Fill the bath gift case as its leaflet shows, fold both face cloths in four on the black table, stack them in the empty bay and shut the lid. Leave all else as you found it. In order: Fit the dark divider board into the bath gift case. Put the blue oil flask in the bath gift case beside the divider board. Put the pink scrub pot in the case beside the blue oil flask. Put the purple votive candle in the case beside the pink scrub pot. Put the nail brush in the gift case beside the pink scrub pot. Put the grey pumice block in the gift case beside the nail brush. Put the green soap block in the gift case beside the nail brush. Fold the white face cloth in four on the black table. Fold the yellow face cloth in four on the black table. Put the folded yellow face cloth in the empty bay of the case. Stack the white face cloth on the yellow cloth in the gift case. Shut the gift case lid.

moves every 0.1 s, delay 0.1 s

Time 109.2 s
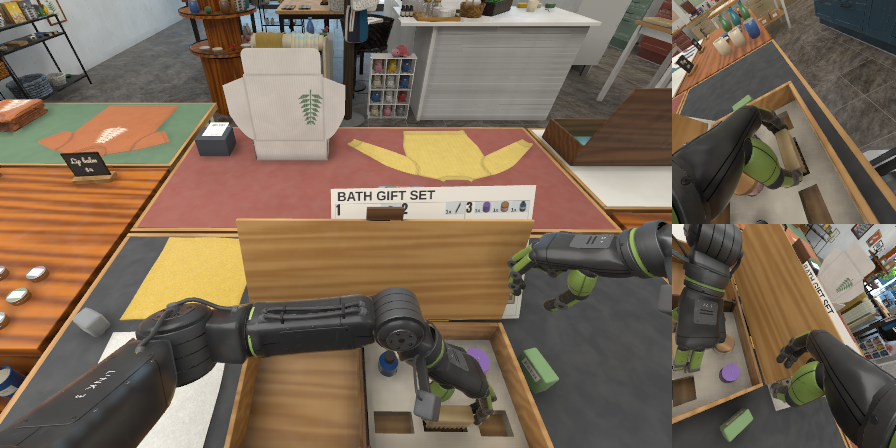C543 R579602320499600500429499571031t515524624i524570626m506569625r490540566l479539559e636554239 L548641290499597478400499500064t515493625i523414626m506414625r490457556l478458551e449600299 E500543

L499504499
L499504499
L499504500e501499501
L499504500
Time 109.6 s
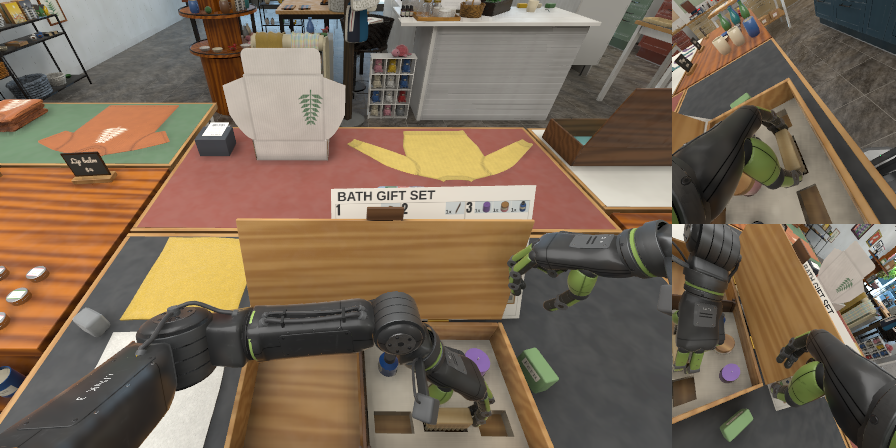C543 R579602320499600500429499571031t515524624i524570626m506569625r490540566l479539559e636554239 L548643290499597478400499500064t515493625i523414626m506414625r490457556l478458551e449600298 E500543

L499504499
L499505498t500474497i500513499m501514498
L499505499
L499504499
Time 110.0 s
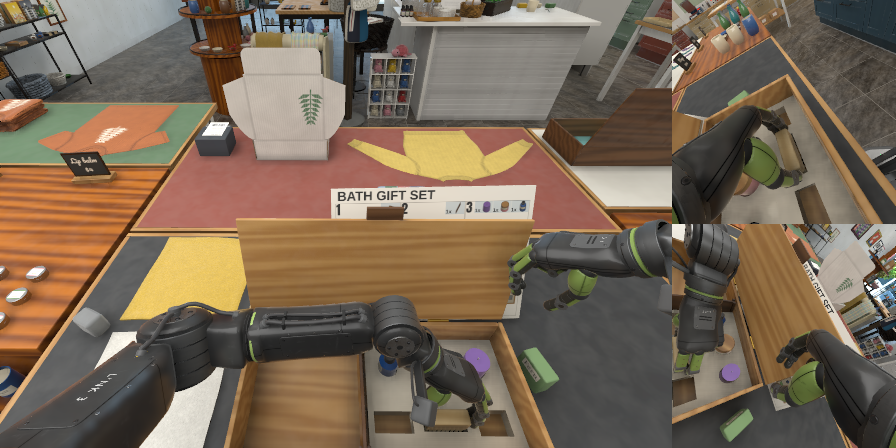C543 R579602320499600500429499571031t515524624i524570626m506569625r490540566l479539559e636554239 L548646290499597478400499500064t515493625i524414626m507413625r490457556l478458551e449601298 E500543

L499504499
L499504499
L499504499
L499499499
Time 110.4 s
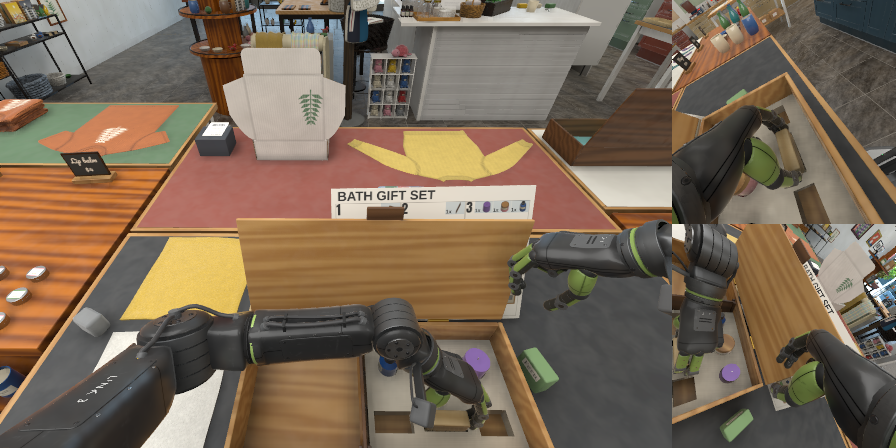C543 R579602320499600500429499571031t515524624i524570626m506569625r490540566l479539559e636554239 L548647290499597478400499500064t515493625i524414626m507414625r490457556l478458551e449602298 E500543

hold
hold
hold
hold
Lt502473497i499511500m499514498
